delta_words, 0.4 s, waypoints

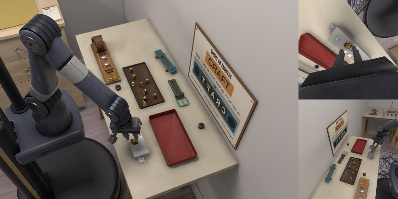R -76 1047 641, 19 98 8, -97 18 15, 28. Base. Camera 1117, 0 78 62, 100 0 0

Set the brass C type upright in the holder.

R left 4 down 2 near 3 tipaway 10 cw 24 tipright 6 B500500500
